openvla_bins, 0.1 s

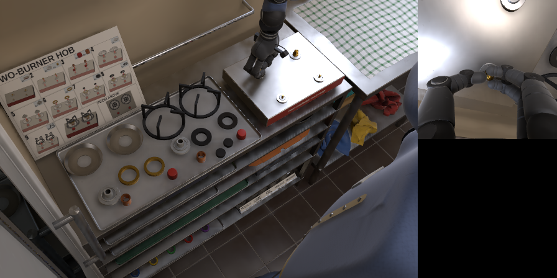R 187 -248 1517, -5 53 85, -70 59 -41, 0, tips 0 -13 157, 15 7 158, -15 12 160. Base. Camera 1229, 4 -53 -85

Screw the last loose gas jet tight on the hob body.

128 128 128 126 147 159 0 128 128 128 128 128 128 128 128 128 128 128 128
